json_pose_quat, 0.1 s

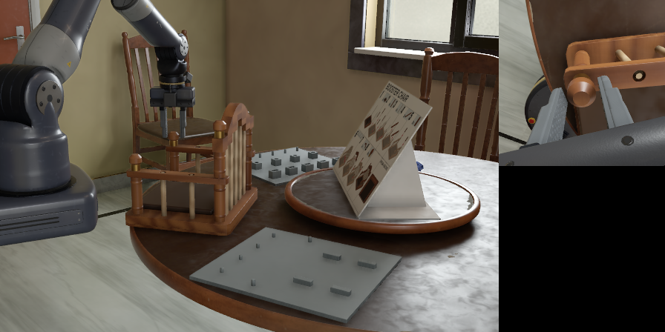R 463 325 167, 0 0 -100, 87 -49 0, 36. Base. Camera -83 -1221 535, 43 86 -27, 90 -44 1
{"arm": {"position": [0.463, 0.325, 0.167], "rotation": [0.001, 0.864, 0.503, 0.001], "gripper": 0.036}, "base": [0.000, 0.000, 0.000]}

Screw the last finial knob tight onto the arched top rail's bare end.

{"arm": {"position": [0.463, 0.325, 0.187], "rotation": [0.000, 0.864, 0.503, 0.001]}}
